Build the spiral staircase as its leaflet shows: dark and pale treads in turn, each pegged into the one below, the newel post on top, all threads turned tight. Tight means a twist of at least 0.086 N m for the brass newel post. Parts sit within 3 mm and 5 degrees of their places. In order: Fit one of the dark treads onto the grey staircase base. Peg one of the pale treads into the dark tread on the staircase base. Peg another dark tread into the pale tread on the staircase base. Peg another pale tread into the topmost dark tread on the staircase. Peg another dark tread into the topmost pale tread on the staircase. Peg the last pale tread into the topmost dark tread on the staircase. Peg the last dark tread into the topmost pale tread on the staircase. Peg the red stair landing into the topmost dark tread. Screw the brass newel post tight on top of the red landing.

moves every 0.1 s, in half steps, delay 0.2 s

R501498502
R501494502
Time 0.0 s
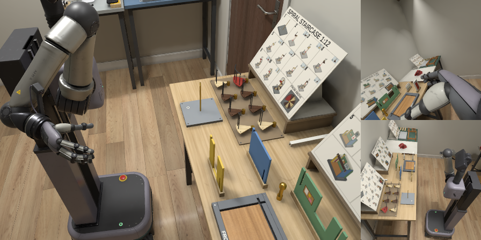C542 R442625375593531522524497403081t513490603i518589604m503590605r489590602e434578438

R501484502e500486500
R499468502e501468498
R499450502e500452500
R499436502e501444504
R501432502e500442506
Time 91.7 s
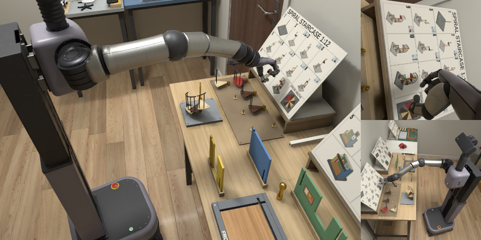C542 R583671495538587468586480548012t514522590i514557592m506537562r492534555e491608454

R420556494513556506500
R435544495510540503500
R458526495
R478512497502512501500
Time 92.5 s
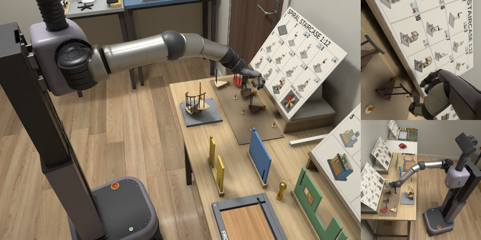C542 R568684494518592464598483505012t514522590i514557592m506537562r492534555e489611461

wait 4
R496496501
hold
hold
R498496499
hold
hold
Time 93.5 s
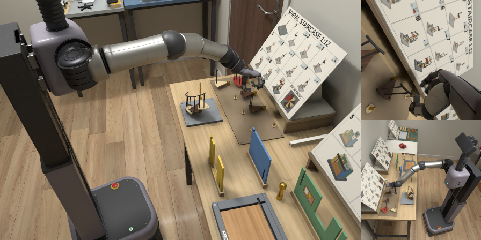C542 R568683494517592464598483505012t514522590i514557592m506537562r492534555e489611461

R498506499
R498516499
R498528501
R498534501
R498534499
R496530499
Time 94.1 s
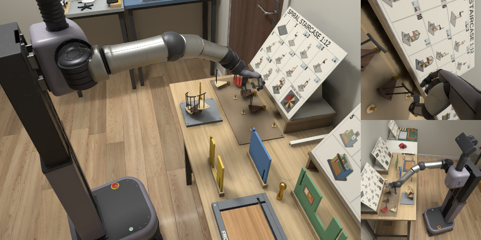C542 R568685494517592464598483505012t514522590i514557592m506537562r492534555e489613461

R496520499500500500500
hold
hold
hold
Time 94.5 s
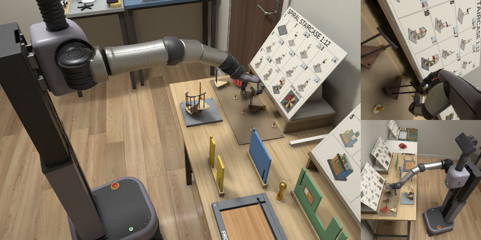C542 R568691493517592464599484505012t514522590i514557592m506537562r492534555e488617462

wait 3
Rt500505500i500495500
hold
R498498501i501495500
Ri501494500
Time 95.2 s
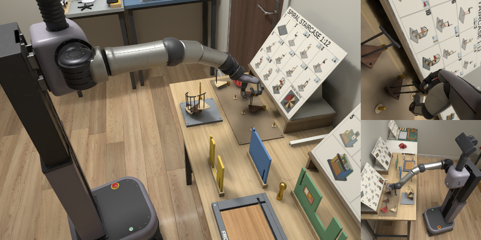C542 R568691493517592464599484505009t514524590i514555592m506537562r492534555e488618462

Ri501495500
Rt500501500i500494500
Rt500502500i500495499
Rt500503500i500495499
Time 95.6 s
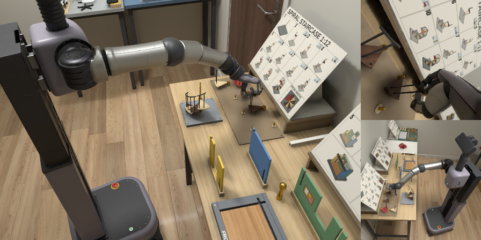C542 R568691494517592464599484505003t514527590i516548592m506537562r492534555e488618463

Rt500504500
Rt500504500i500498500
Rt501500500
Rt501502498i501497498m500500499r500500499
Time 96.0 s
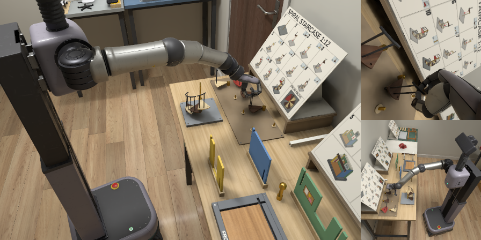C542 R568691494517592464599484505000t514530591i516543592m506537562r492534555e488618463

Rt501504497i501495496m500500497r500500497
hold
Ri501495498m500500497r500500498
Rm500500497r500500498
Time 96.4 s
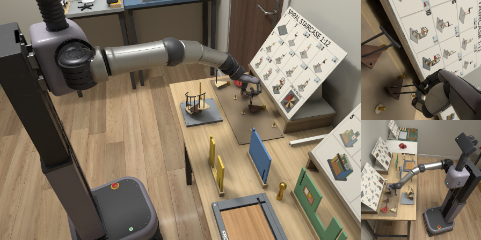C542 R568691494517592464599484505000t515531590i516542591m506537560r492534553e488618463

R498492501r500500498
R498486501t500505498m500500497r500500498
R498476501
R498466499m500500498r500500498
R498458499m500500498
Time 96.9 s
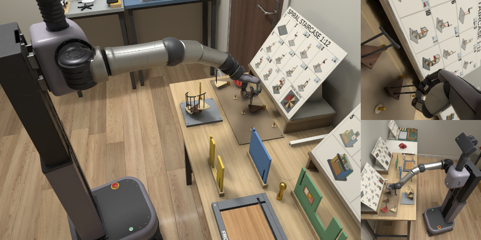C542 R568691494517592464599484505000t515531590i517542592m506537557r492534550e488617462

R498456499
R498462499m500501498r500501499
R498474501
hold
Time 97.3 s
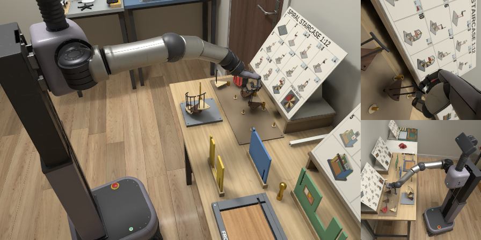C542 R568685494517592464598484505000t514531590i517542592m506537554r492534549e489613461

hold
Rt501504498i500496497r500501499
hold
hold
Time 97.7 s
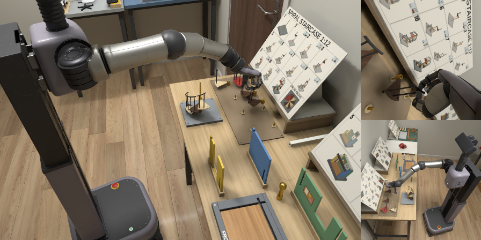C542 R568683494517592464599484505000t514531590i517542592m506538553r492535548e489610461

R498484499
R496468499
R496440501500498500500
R489416501500496500500
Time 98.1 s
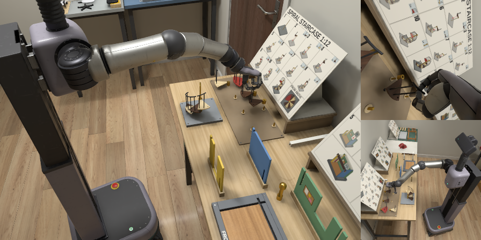C542 R568682494517592464599484505000t514531590i516542591m506538553r492536547e489610461

R475398505500488500500
R455392509500480500500
R426400517500466500500
R399414521500454500500
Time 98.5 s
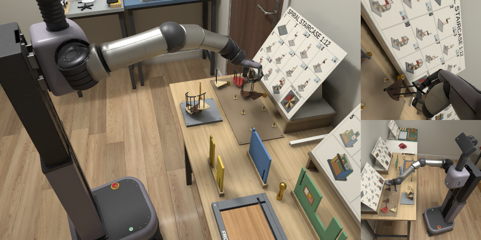C542 R567672494518592465598484507000t514531590i516542591m506538553r492536547e489601457

R380430524500444500500
R371442525501438498500
R370452523501434498500
R375460520502432499500
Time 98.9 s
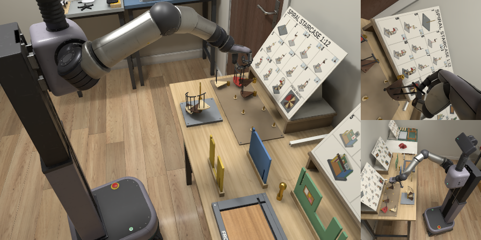C542 R554657497526592470594483528000t514531590i516542591m506538553r492536547e485583448

R384468517502430501500
R393474515502430501500
R405480510502430501500
R416484508502430499500e488498417
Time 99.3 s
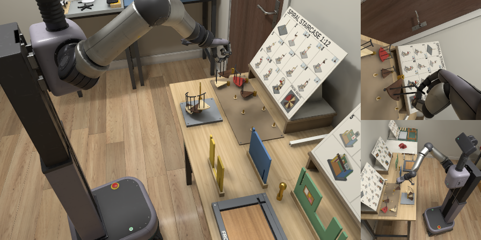C542 R535650500536591481578481560000t514531590i516542591m506538553r492536547e480571436

R429490501502430499500e492508416
R440494498504430499500
R454498494504430501500
R465500491504430501500
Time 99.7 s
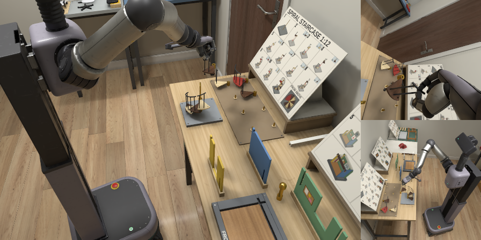C542 R523648502540591495554481582000t514531590i516542591m506538553r492536547e477569423

R479500487502430501500
R490500484502430501500
R502500480502430501500
R511500476502430501500
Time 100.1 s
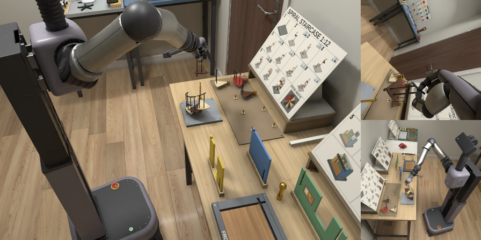C542 R516647501539591514515479597000t514531590i516542591m506538553r492536547e476571414

R523498472502430501500e511510512
R531500468499430502500
R536502465499432502500t502504499r500501500
R538504464499436502500
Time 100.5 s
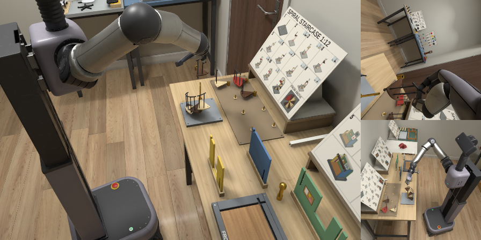C542 R517647498530591528478478595000t514531590i516542591m506538553r492536547e476572413

R535508467499446502500
R532512472500458500500
R520514483500472500500
R511512491
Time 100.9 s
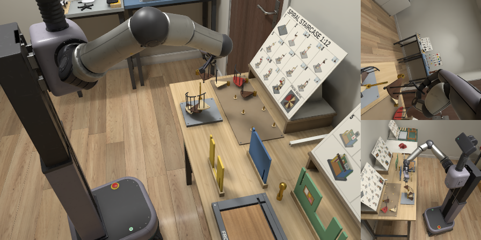C542 R522648494520591536450477583000t515531590i516542591m506538553r492536547e481576417

R503508497
hold
hold
hold
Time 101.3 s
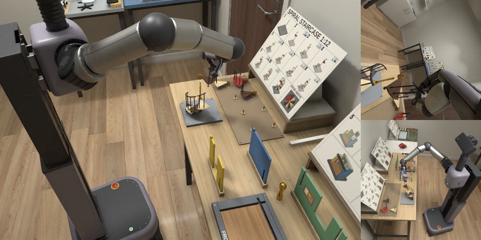C542 R526650491513591539437477575000t515531590i516542591m506538553r492537547e484580420

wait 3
R496498501499500498500
R494498498499500496500
R492498498500500492500
R490500497499500489500
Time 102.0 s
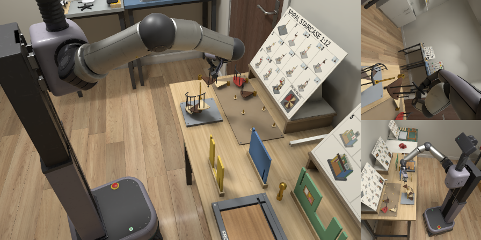C542 R526651490514591539437478575000t515531590i516542591m506538553r492537547e484580420

R490500497499500489500
R492500498499500491500
hold
hold
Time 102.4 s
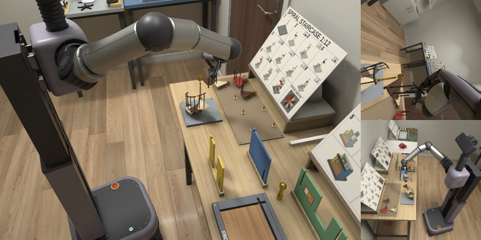C542 R525651490519590539436481575000t515531590i516542591m506538553r492537547e483579418

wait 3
R498500499
R501506498
R501512498
R500518500
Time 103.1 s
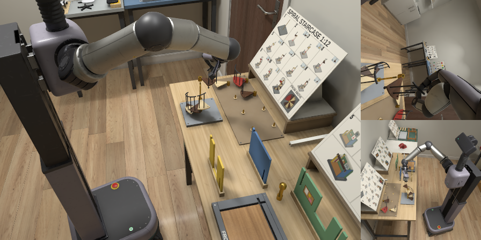C542 R525651490520590539436482575000t515531590i516542591m506538553r492537547e482579417

R498520501
R498518501
hold
hold
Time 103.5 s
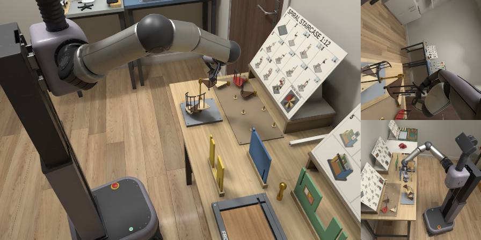C542 R525653489520590538436482575000t515531590i516542591m506538553r492537547e483580417

hold
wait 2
R499508504501494498500
R500518506501490498500
R500536506499486498500
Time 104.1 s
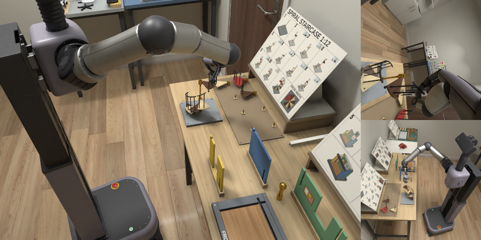C542 R525655489520590539436482575000t515531590i516542591m506538553r492537547e484581417

R500548506499488498500
R496556501499498498500
R493560496501510498500
R492556493500516500500
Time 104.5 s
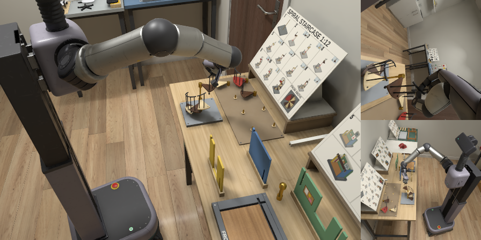C542 R525660490518590540431483571000t515531590i516542591m506538553r492537547e486584420

R492550493502516501500e507520492
R495538496e505514497
R496528499e504512499
Re504512499
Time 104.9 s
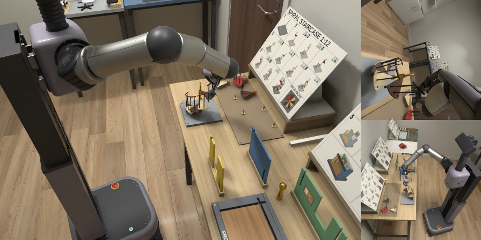C542 R525669489521590539435483574000t515531590i516542591m506538553r492537547e487589418

hold
hold
hold
hold
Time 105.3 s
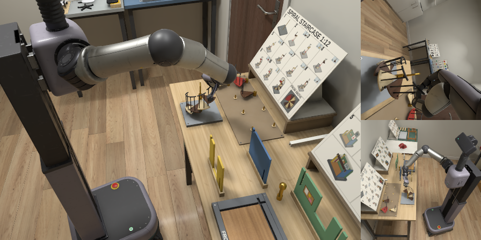C542 R525672489522590539437483576000t515531590i516542591m506538553r492537547e488590418

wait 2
R498498501499500498500
hold
R498502499501498498500
R499506498504498501500
R499508496
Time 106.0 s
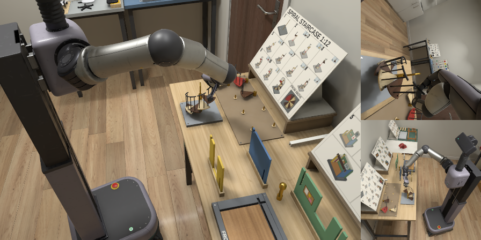C542 R525672489522590538437483576000t515531590i516542591m506538553r492537547e488590418

R499508498504500501500
R498506499
R498506501t500505498
hold
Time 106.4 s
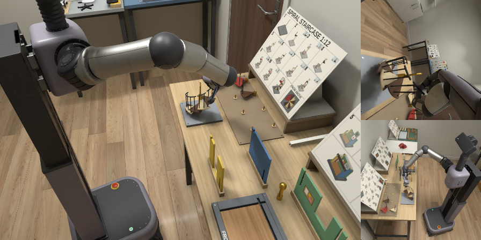C542 R525674488521589540436481575000t515531590i516542591m506538553r492537547e488592418

hold
hold
hold
hold
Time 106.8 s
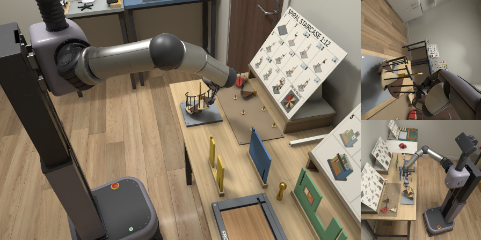C542 R525674488522589540437481575000t515531590i516542591m506538553r492537547e489592417

Rt500502499i500498499
Rt501500500i500499500
Rt500498500i500501500
Rt500497500i500503500
Rt500496500i500504500
Rt500492500i499511500m500499502r500499502
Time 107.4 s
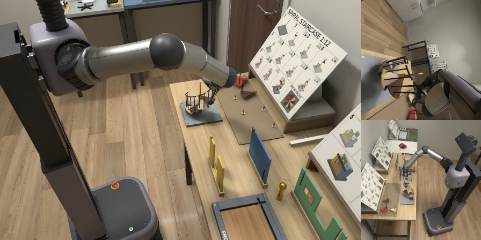C542 R525675488522589540437481575000t515529591i516543592m506538553r492537547e489593417

Ri498512500m500499506r500499504
Rt500496500m500499507r500499504
Rm500499506r500499505
Rm500500504r500499504
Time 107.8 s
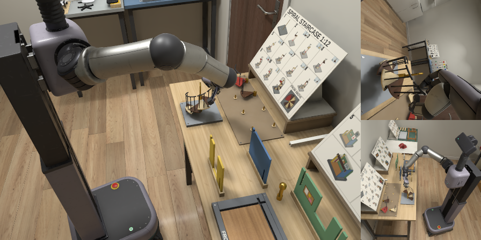C542 R525675488522589540437481575011t515522590i515554592m506537557r492535550e489593418

R498490501r500499503
R498472501r500499502
R498456501
R498444499
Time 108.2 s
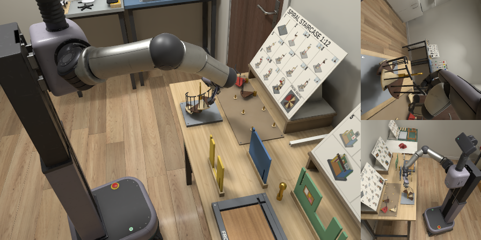C542 R525674488522589540437481575012t515522590i514557592m506536562r492534554e489592417

R498450501
R498466501
hold
hold
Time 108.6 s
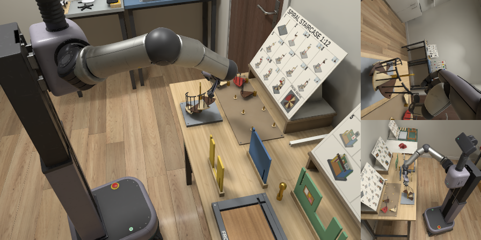C542 R525667488522589540437481575012t515522590i514557592m506536562r492534555e487588416

hold
hold
R498478501
R498458501
R498442501
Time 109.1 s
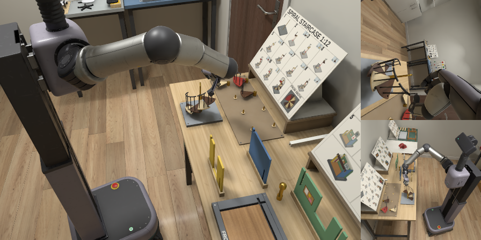C542 R525665488522589540437481575012t515522590i514557592m506536562r492534555e486587416

R498440501
R498456501
R498474501
hold
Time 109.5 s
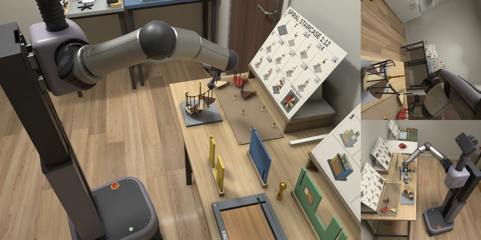C542 R525657488522589540437481575012t515522590i514557592m506536562r492534555e484583415

hold
hold
hold
B504504500
B512512500
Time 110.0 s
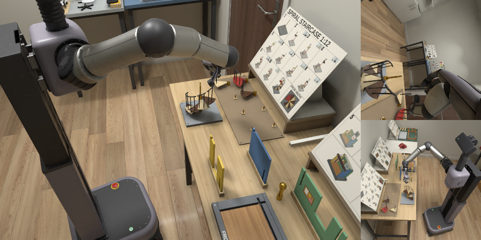C542 R525655488522589540437481575012t515522590i514557592m506536562r492534555e483582415

B521522500
B528530500
B535537500
B541542500
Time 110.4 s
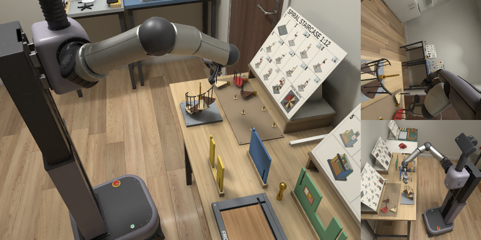C542 R526655493522589541437481575012t515522590i514557592m506536562r492534555e485582421

B545547500
R502500501 B547549500
B548550500
B548549501
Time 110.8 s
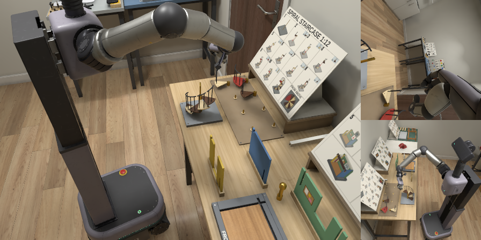C542 R533655516522589540437481575012t515522590i514557592m506536562r492534555e492582443

B545547501
B541543500
B535537500
B528530500
